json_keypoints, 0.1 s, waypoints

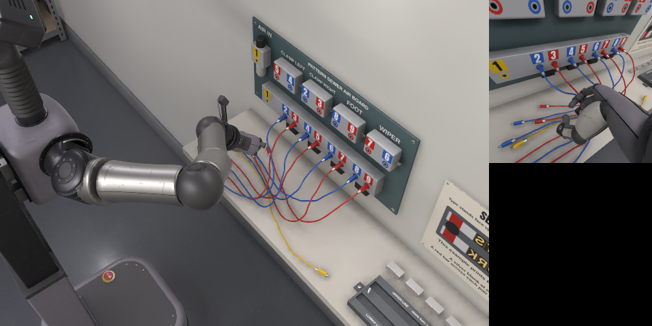R 512 -148 152, 34 54 -77, 61 -75 -25, 8, tips 14 24 90, 15 54 92, 5 36 63, -8 34 56. Base. Camera -62 -953 1269, 36 52 -77, 80 -60 -4
{"arm": {"points": [471.2, -211.8, 244.5, 503.3, -136.9, 155.3, 520.5, -158.2, 148.1], "thumb": [14.5, 24.4, 90.4], "index": [14.8, 54.3, 91.9], "middle": [5.4, 36.4, 62.7], "ring": [-8.2, 33.7, 55.9]}, "base": [0.0, 0.0, 0.000]}

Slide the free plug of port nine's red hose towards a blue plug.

{"arm": {"points": [491.0, -167.1, 210.0, 517.2, -95.5, 116.3, 537.7, -114.7, 111.7], "thumb": [14.5, 24.4, 90.5], "index": [14.8, 54.2, 91.6], "middle": [5.4, 36.4, 62.8], "ring": [-8.2, 33.7, 56.1]}, "base": [0.1, -0.1, 0.000]}
